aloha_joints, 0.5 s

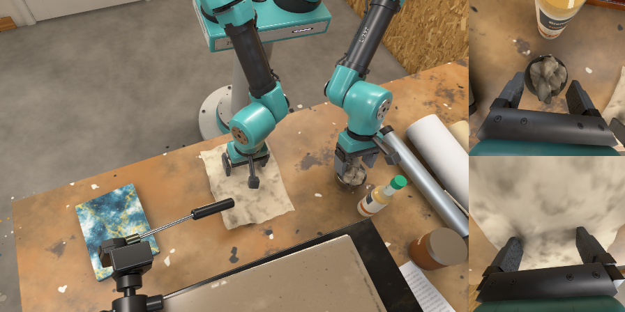R joints 1 47 101 -35 37 28, 656 -274 13, 0 0 -100, 2 -100 0, 94. L joints -21 58 90 -59 30 68, 759 -4 66, 38 0 -93, 0 -100 0, 75. Camera 1026 -462 804, -45 19 -88, 29 96 6
[-0.359, 1.006, 1.575, -1.034, 0.527, 1.193, 0.79, 0.009, 0.826, 1.761, -0.611, 0.640, 0.480, 1.00]

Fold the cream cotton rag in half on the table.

[-0.403, 0.979, 1.441, -0.641, 0.737, 0.844, 0.79, 0.013, 0.835, 1.765, -0.618, 0.627, 0.485, 1.00]
